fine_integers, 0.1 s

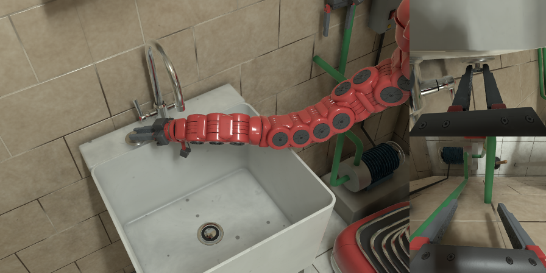R 592 53 394, 0 0 -100, 0 100 0, 80. L 487 852 344, 65 67 -36, -71 71 3, 19. Camera -538 962 1342, 66 -21 -72, -39 -92 -9
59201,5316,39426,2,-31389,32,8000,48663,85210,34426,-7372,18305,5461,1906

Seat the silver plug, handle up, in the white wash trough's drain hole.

59175,5303,39432,3,-31396,24,8000,44170,80941,35480,-7213,18882,6581,0
